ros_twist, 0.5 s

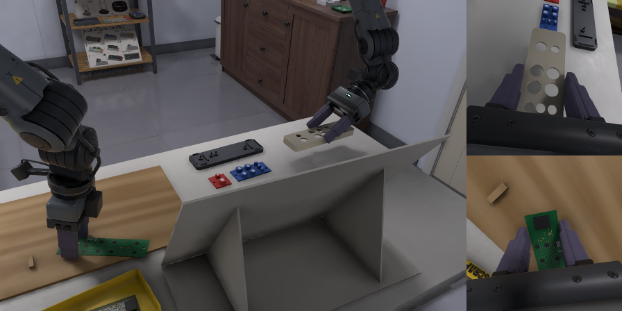R 237 -405 780, -12 -8 -99, -58 81 0, 42. L 427 181 824, -33 -75 -57, -92 40 0, 55. Base. Camera 763 -655 1316, -49 68 -55, 80 60 3

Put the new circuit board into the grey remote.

right_twist: {linear: {x: 0.000, y: 0.002, z: 0.026}, angular: {x: 0.01, y: 0.00, z: -0.01}}
right_gripper: {position: 0.038}
left_twist: {linear: {x: 0.000, y: 0.000, z: 0.000}, angular: {x: 0.00, y: 0.00, z: 0.00}}
left_gripper: {position: 0.045}
cmd_vel: {linear: {x: 0.000, y: 0.000}, angular: {z: 0.000}}
